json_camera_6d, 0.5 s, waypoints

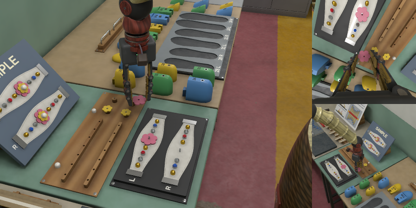R -51 -27 981, -1 79 62, -97 14 -19, 42. Camera 651, 0 -79 -62
{"arm": {"position": [-0.051, -0.027, 0.981], "rotation": [0.237, 0.601, -0.764, -0.972, 0.140, -0.191], "gripper": 0.042}}

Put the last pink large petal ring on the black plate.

{"arm": {"position": [0.031, 0.053, 0.882], "rotation": [0.237, 0.598, -0.766, -0.972, 0.141, -0.190], "gripper": 0.033}}
